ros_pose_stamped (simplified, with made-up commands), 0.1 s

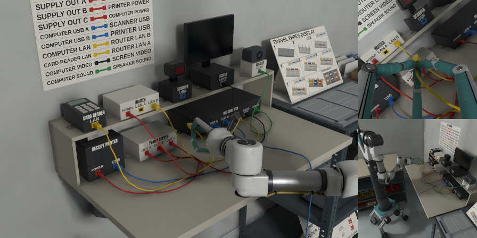R 533 -279 1027, 71 -68 -19, -42 -19 -89, 2, tips 0 -9 200, 6 3 199, -6 3 200. Base. Camera 125 842 1621, 35 -84 -42, -93 -38 -1
pose: {position: {x: 0.5330, y: -0.2795, z: 1.0274}, orientation: {x: -0.452, y: 0.625, z: -0.625, w: 0.115}}
gripper: {position: 0.0022}
thumb: {thumb_x: 0.0000, thumb_y: -0.0091, thumb_z: 0.1997}
index: {index_x: 0.0059, index_y: 0.0029, index_z: 0.1994}
middle: {middle_x: -0.0060, middle_y: 0.0032, middle_z: 0.1996}
base: {forward: 0.0000, left: 0.0000, turn_left: 0.000}

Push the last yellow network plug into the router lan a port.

pose: {position: {x: 0.5937, y: -0.2813, z: 1.0366}, orientation: {x: -0.504, y: 0.569, z: -0.625, w: 0.176}}
gripper: {position: 0.0000}
thumb: {thumb_x: 0.0000, thumb_y: -0.0039, thumb_z: 0.1979}
index: {index_x: -0.0007, index_y: -0.0021, index_z: 0.1961}
middle: {middle_x: 0.0001, middle_y: -0.0014, middle_z: 0.1969}
base: {forward: -0.0001, left: 0.0000, turn_left: 0.000}
